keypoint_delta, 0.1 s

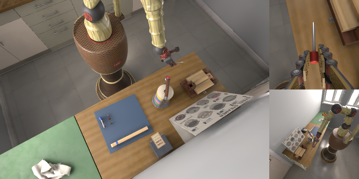R 279 1001 591, 48 87 15, 29 0 -96, 18. Base. Camera 1164, -1 94 35, 100 1 0

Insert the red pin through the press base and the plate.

R545503531510502462493501493 B500500500
